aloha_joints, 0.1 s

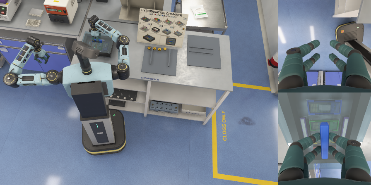R joints 84 11 -76 62 -100 99 64, 561 -46 100, -1 1 -100, -97 26 2, 11, tips 19 -14 130, 19 14 130, -19 14 130, -19 -13 130. L joints 115 95 -97 128 -81 105 -71, 337 371 160, 0 0 -100, -26 -97 0, 21, tips 19 19 131, 19 -19 131, -19 -19 131, -19 18 131. Torso joints 662. Base. Camera -847 -199 1660, 48 -8 -88, -12 -99 3
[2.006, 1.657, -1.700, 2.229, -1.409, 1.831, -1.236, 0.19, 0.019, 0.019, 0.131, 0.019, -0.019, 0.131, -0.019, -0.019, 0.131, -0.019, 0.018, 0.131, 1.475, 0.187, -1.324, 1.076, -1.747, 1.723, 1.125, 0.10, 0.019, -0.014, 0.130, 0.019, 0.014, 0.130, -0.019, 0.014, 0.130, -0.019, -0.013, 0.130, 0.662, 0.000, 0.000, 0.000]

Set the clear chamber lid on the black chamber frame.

[2.006, 1.658, -1.700, 2.230, -1.409, 1.831, -1.236, 0.19, 0.019, 0.019, 0.131, 0.019, -0.019, 0.132, -0.019, -0.019, 0.131, -0.019, 0.019, 0.131, 1.465, 0.190, -1.328, 1.082, -1.752, 1.714, 1.127, 0.00, 0.019, 0.007, 0.119, 0.019, -0.019, 0.109, -0.019, -0.021, 0.107, -0.019, 0.019, 0.109, 0.662, 0.000, 0.000, 0.000]
